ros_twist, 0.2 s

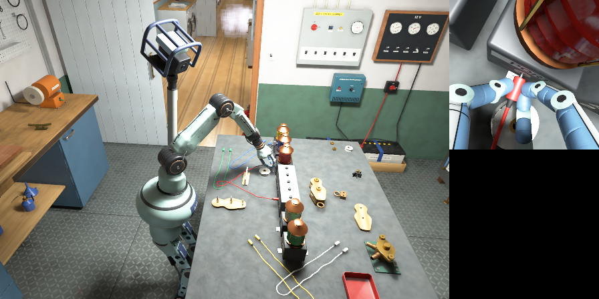R 527 310 49, 53 -6 -84, -2 -100 6, 6, tips 0 -23 145, 5 1 147, -4 2 146. Base. Camera 352 -1206 1196, -7 82 -57, 100 9 1

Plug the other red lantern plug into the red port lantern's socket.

twist: {linear: {x: 0.013, y: -0.001, z: 0.001}, angular: {x: 0.00, y: 0.00, z: 0.00}}
gripper: {position: 0.021}
thumb: {thumb_x: 0.000, thumb_y: 0.000, thumb_z: 0.000}
index: {index_x: 0.000, index_y: 0.000, index_z: 0.000}
middle: {middle_x: 0.000, middle_y: 0.000, middle_z: 0.000}
cmd_vel: {linear: {x: 0.000, y: 0.000}, angular: {z: 0.00}}
